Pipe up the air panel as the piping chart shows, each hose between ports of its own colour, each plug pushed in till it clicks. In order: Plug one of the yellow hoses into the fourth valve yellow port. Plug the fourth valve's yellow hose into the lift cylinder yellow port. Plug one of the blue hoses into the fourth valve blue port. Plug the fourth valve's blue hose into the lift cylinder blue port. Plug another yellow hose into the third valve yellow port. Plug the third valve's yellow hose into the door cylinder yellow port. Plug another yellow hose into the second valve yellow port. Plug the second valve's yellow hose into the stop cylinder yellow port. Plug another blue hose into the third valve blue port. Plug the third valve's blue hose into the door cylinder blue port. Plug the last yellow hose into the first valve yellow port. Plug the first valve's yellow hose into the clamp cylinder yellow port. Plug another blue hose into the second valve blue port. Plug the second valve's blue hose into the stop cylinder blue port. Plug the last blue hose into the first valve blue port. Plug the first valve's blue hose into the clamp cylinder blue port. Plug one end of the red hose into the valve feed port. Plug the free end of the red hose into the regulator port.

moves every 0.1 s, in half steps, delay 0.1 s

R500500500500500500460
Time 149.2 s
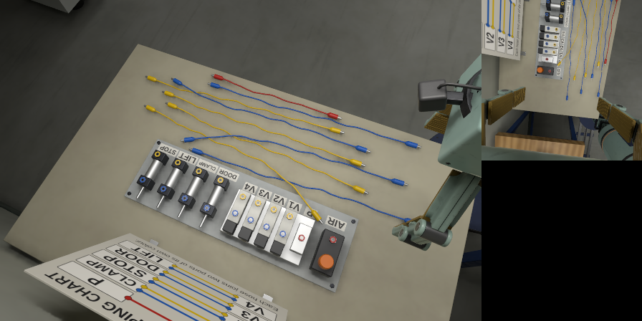C567 R560624291500600500542500591176e653482336

R501510510499500497460
R502526523499500494460
R500550540496500488500
R502570556494500484460
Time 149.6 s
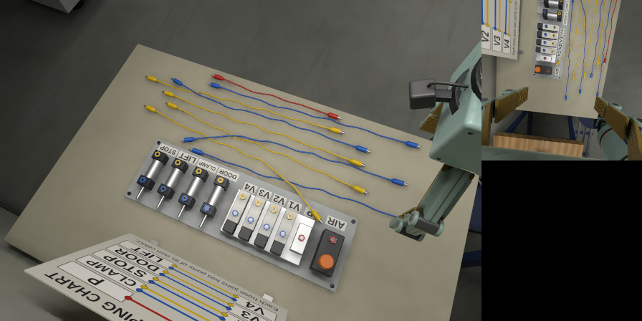C567 R560627294503600499542499591159e651482337

R500580567491502480460
R503582566492502478460
R499584564491500477460
R500586562491500477460
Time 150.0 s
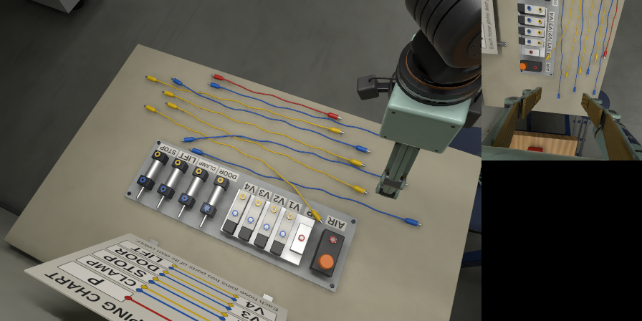C567 R561647310520598492542499591094e633492343

R501586560491500477460
R501588558489500476460
R499590554490502475462
R499594549490502475500
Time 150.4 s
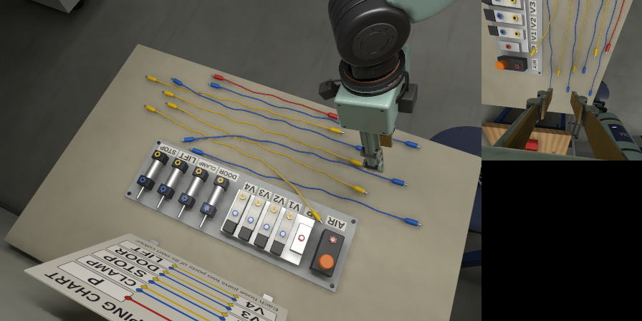C567 R561663321535593485542499591044e619502349

R499596542489500474500
R498594539486500474500
R497592531486500474500
R499588523486500474500
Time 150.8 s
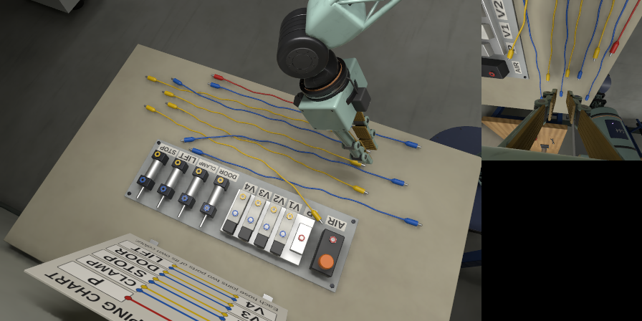C567 R560685330555580476541499591027e593530358

R497578515486502477500
R499558509491502485500
R501532503495500492500
R501514498
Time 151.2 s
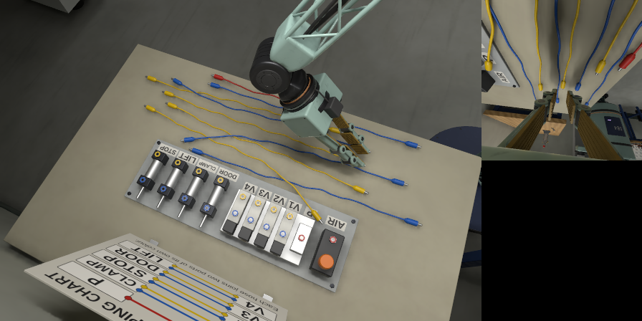C567 R560698333565570470542500591027e581549362

hold
hold
hold
R499510502500500500490
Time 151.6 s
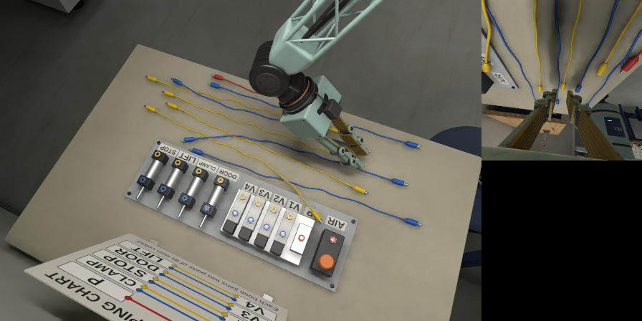C567 R560699333565570471542500591027e581549362

R498522503500498500500
R498526503
R499518502
R500510500
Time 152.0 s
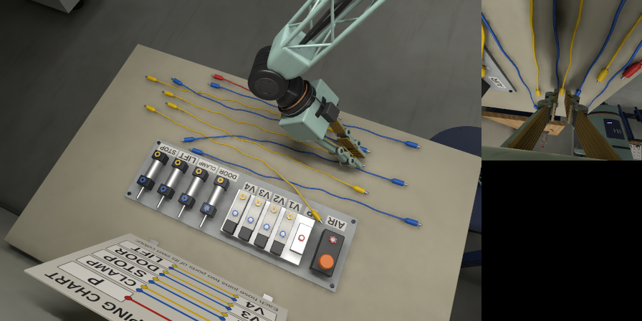C567 R560703333565570471541500591017e580552362

R500506500
hold
R500502500502500501483
hold
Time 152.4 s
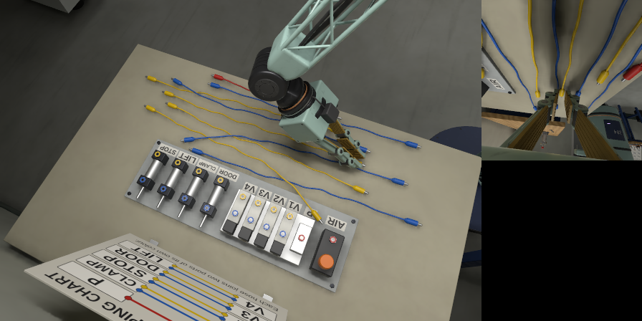C567 R560704333565570471541500591017e579552362

R500502500500500500500
hold
hold
hold
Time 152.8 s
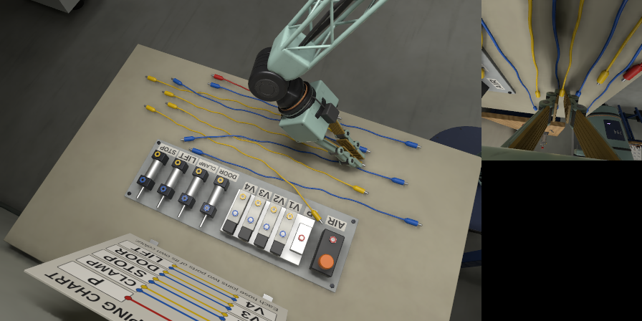C567 R560704333565570471541500591013e579552362

hold
hold
hold
R497484498506502506500
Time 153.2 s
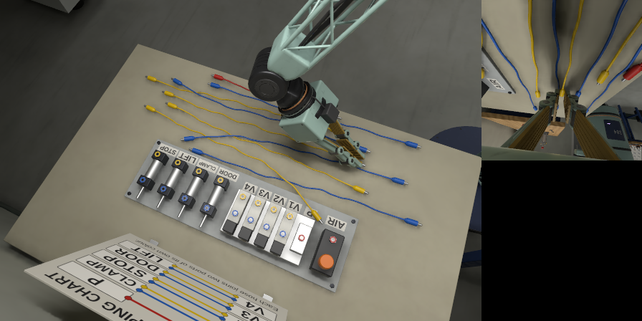C567 R560704333565570471541500591012e579552362

R490464493510502514500
R482448488518500521500
R470448483525498523500
R463454481530496524500
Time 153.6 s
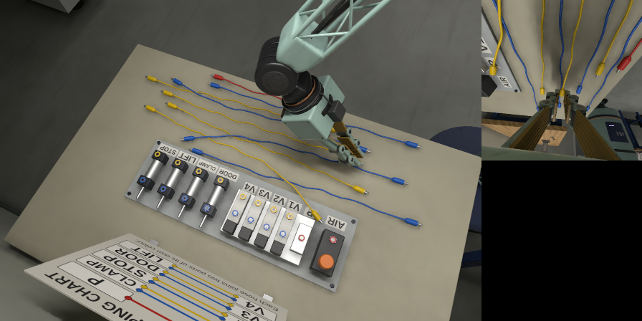C567 R557696331557579477542496591012e585542360

R458460480530496527500
R453466477528496527500
R450468475527496529500
R444470473525498531500
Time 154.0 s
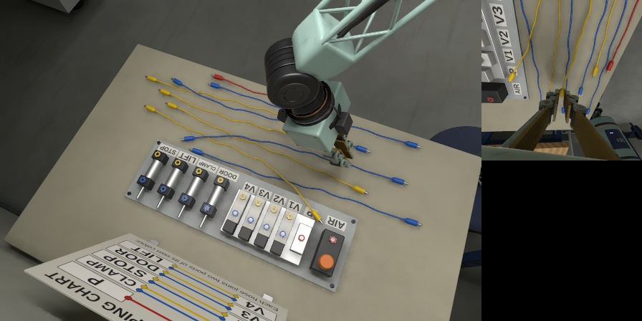C567 R546687326539592497542485589012e597527346

R437472472524498532500
R433474471523498534500
R430476469523498534500
R427478469520498535500
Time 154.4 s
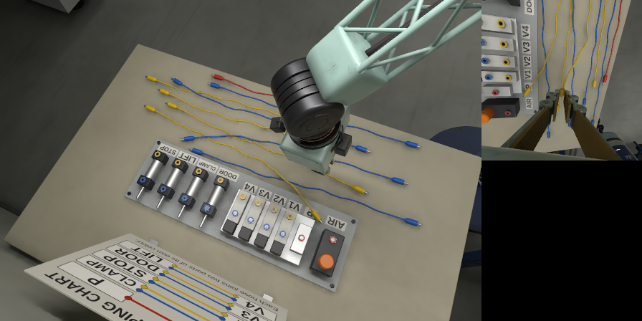C567 R534682321521597511545481587012e602523338

R424480467518496538500
R424484467518496538500
R426486467517496540500
R425492468516496539500
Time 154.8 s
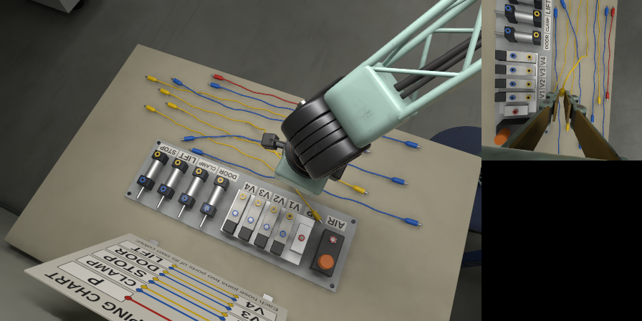C567 R519678314498597523549481585012e606521328

R429492471514494540500
R433496471512492541500
R438500474512490541500
R443504478510488540500
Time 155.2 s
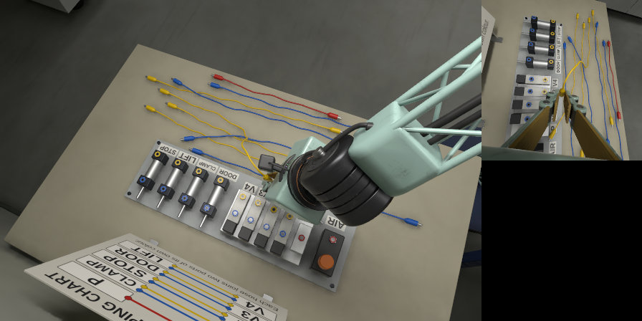C567 R502676308469590532550487586012e609523318

R451508480507488538500
R460512484503488535500
R470518488501488532500
R481524493499488528500
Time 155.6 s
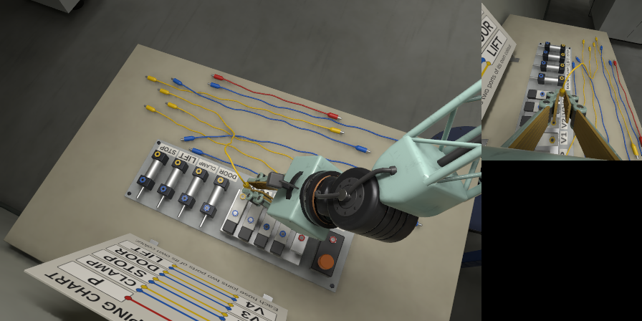C567 R494678304449580532546494589012e610524314

R489530495498490522500
R495532497500492514500
R498530499503496509500
hold
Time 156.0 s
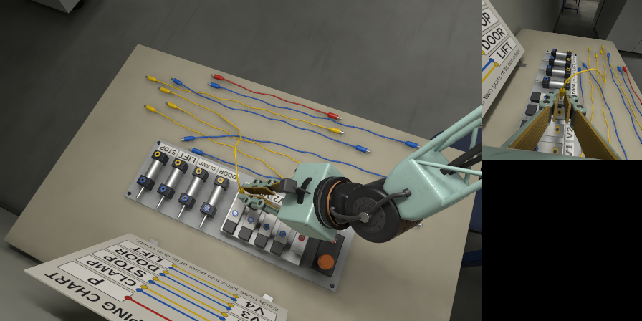C567 R492684303437572528541500591012e608528312

R501504498
hold
hold
hold
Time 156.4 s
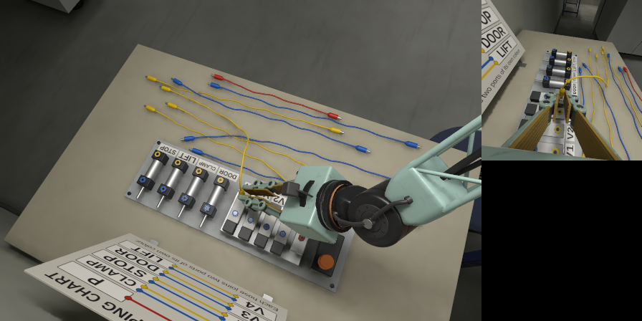C567 R492685303435571528540500591012e607529311

hold
hold
hold
hold
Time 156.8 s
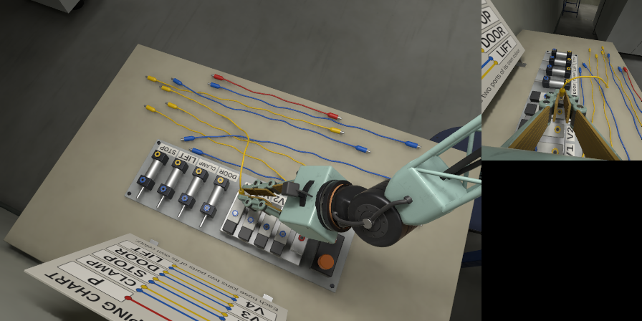C567 R492685303436571528540500591012e607529311

R499506502
R501512503
R500516500
R501512498
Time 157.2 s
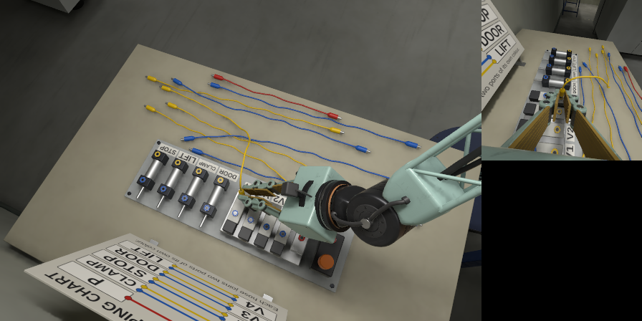C567 R492687303436571528541500591012e607530311

R500510500
R502510501
hold
hold
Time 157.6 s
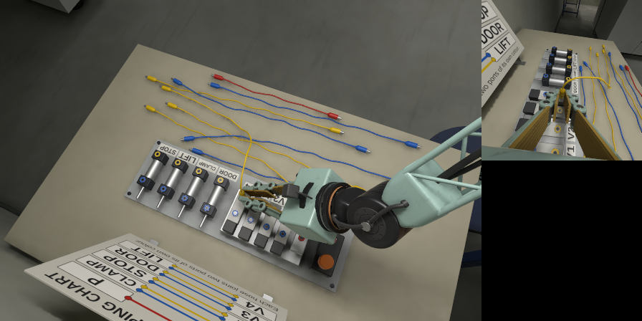C567 R492689303435570528540500592012e606532310

hold
hold
R500508500
R500512500
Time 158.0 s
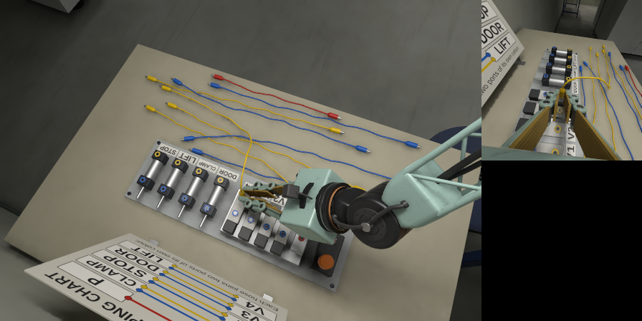C567 R492689303435570528540500591012e606532310

R499518502
R502522501
R502526501
R502530501
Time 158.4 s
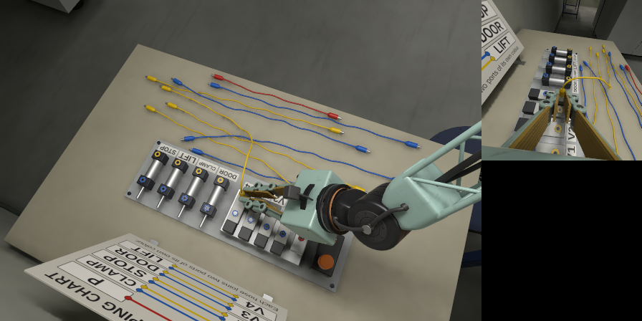C567 R492690303434570529540500591012e605533309

hold
hold
R501510503
R501502503499500494510
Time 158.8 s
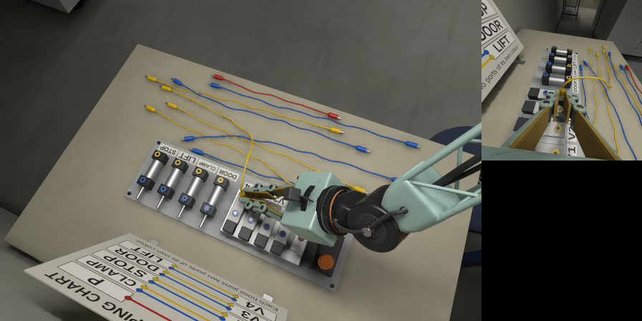C567 R492691303434570529541500591012e605534309

R501500503499500494508
hold
hold
hold
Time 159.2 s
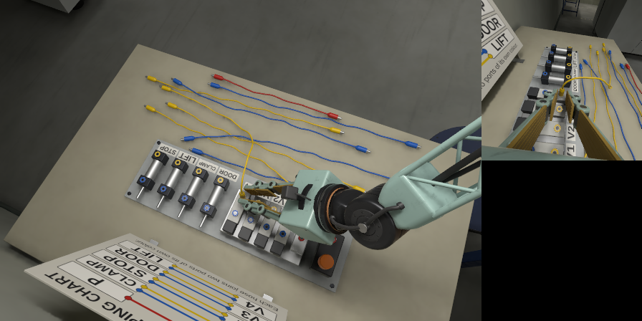C567 R492691303436571529541500591021e605533309

hold
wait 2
R512480493498500499500
R523460491498500496500
R520432506498500492500
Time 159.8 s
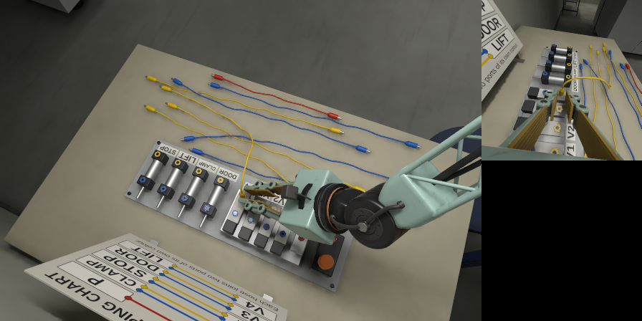C567 R493690303436571528541500591021e606532310

R500426529498500484500
R473432556498500484500
R451450576496500488500
R438472589497502491500
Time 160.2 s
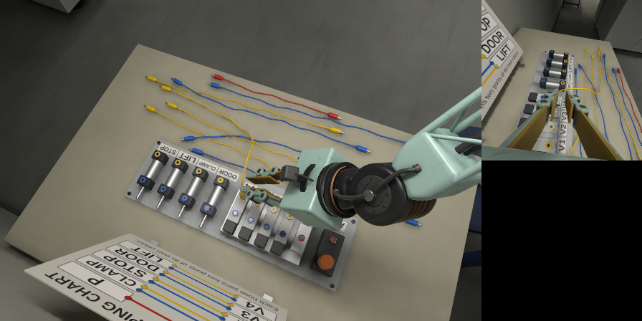C567 R492674310442577527540498592021e611520321

R433480593
R433488590
R431496591500500500500
R431500591
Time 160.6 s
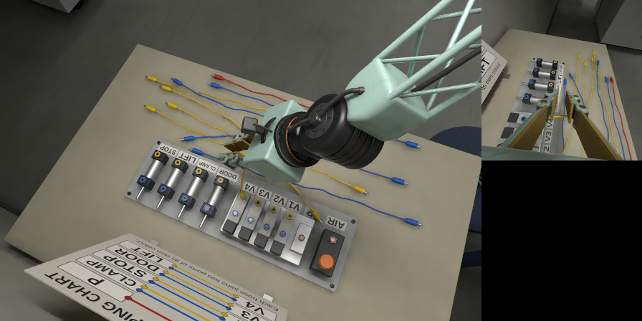C567 R478670329446580527541497591021e604522334

R431506591499502502500
R431508591
R433510590501500503506
R434518588
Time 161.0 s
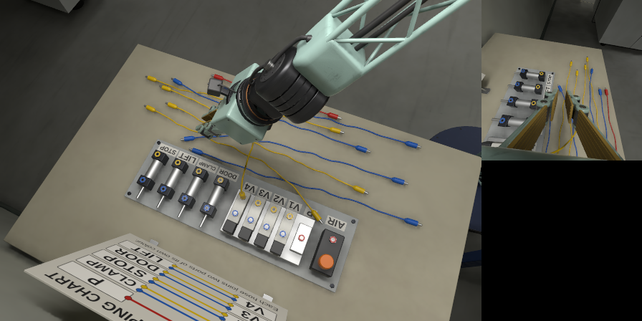C567 R463672349447581526542498591021e596529346

R432520587
R433524590500500504500
R433526590
R434532588
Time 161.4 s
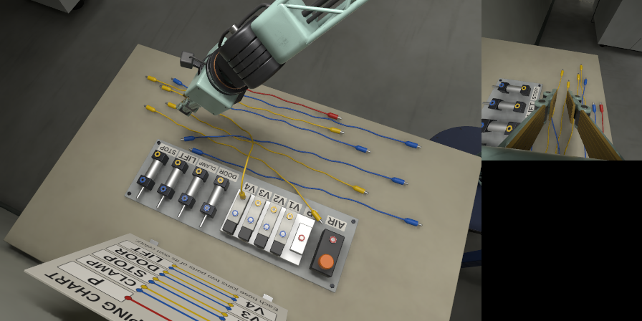C567 R451675365447581526542498591027e589536355

R434536584500498504500
R437542583
R440548582500498504500
R445562574499498502500
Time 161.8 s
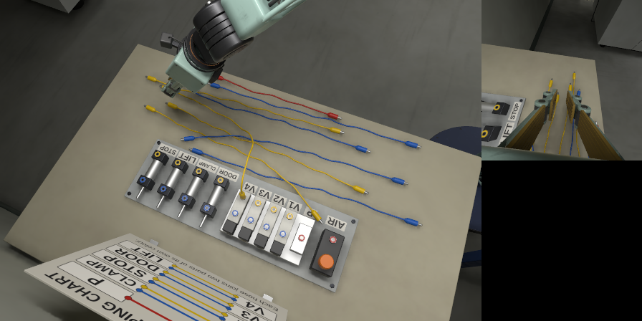C567 R437683383447581525541499591027e581550366

R453568562499498502500
R471560538499498502500
R486542517
R496518507
